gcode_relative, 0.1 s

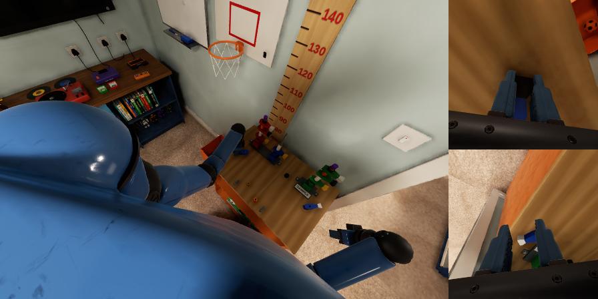R 343 -369 872, 16 7 -98, -37 93 0, 34. L 573 206 750, 0 0 -100, 87 50 0, 23. Base. Camera 92 33 1593, 47 25 -85, 47 -88 0

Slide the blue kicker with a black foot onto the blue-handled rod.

T2 G91 G1 X6.7 Y0.9 Z21.3 A-0.4 B-1.6 C2.7 S0.4
